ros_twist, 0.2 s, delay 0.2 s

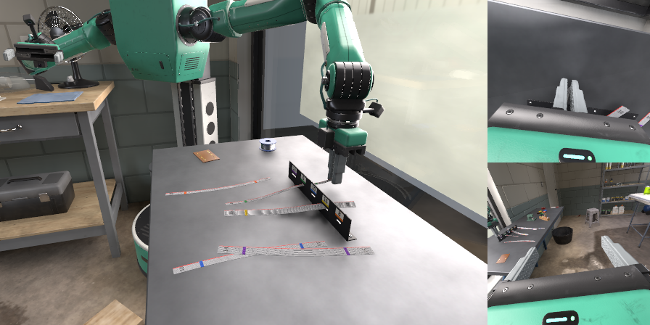R 511 -65 1110, 60 79 -10, 80 -60 9, 110. L 379 799 878, 0 0 -100, 71 70 0, 6. Camera 983 912 1173, -79 -46 -41, -50 87 -1

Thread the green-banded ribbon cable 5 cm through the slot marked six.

right_twist: {linear: {x: 0.000, y: 0.000, z: 0.000}, angular: {x: 0.00, y: 0.00, z: 0.00}}
right_gripper: {position: 0.110}
left_twist: {linear: {x: -0.001, y: 0.002, z: 0.001}, angular: {x: 0.00, y: 0.00, z: 0.00}}
left_gripper: {position: 0.031}
